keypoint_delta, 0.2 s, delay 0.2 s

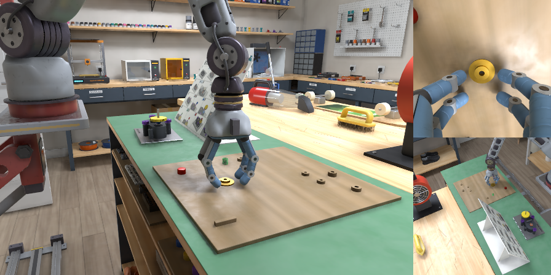R 46 259 607, 1 100 -5, 97 0 24, 42, tips 18 -29 147, 18 30 147, -18 29 147, -18 -29 147. Base. Camera 289, 0 27 96, 100 0 0

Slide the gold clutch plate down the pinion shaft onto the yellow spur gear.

R500506500510500502490500498t500505499i500494499m500494499r500506499
